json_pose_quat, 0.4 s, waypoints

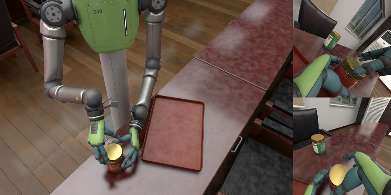R 567 -123 904, 26 38 -89, 83 -56 1, 96, tips 15 -12 123, 23 106 124, 6 106 125, -10 40 67, -21 39 60. L 562 -108 834, 30 -92 -25, -95 -31 0, 96, tips 15 12 123, 21 -106 124, 4 -106 125, -13 -107 122, -28 -104 102. Camera 998 -115 1696, -62 20 -76, 30 95 0
{"right": {"position": [0.567, -0.123, 0.904], "rotation": [0.107, -0.858, -0.457, -0.210], "gripper": 0.096, "thumb": [0.015, -0.012, 0.123], "index": [0.023, 0.106, 0.124], "middle": [0.006, 0.106, 0.125], "ring": [-0.010, 0.040, 0.067], "little": [-0.021, 0.039, 0.060]}, "left": {"position": [0.562, -0.108, 0.834], "rotation": [0.360, 0.639, -0.466, 0.494], "gripper": 0.096, "thumb": [0.015, 0.012, 0.123], "index": [0.021, -0.106, 0.124], "middle": [0.004, -0.106, 0.125], "ring": [-0.013, -0.107, 0.122], "little": [-0.028, -0.104, 0.102]}}

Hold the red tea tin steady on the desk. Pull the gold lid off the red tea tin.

{"right": {"position": [0.568, -0.122, 0.885], "rotation": [0.107, -0.858, -0.457, -0.211], "middle": [0.005, 0.106, 0.125], "little": [-0.021, 0.039, 0.061]}, "left": {"position": [0.569, -0.126, 0.818], "rotation": [0.360, 0.640, -0.466, 0.493]}}
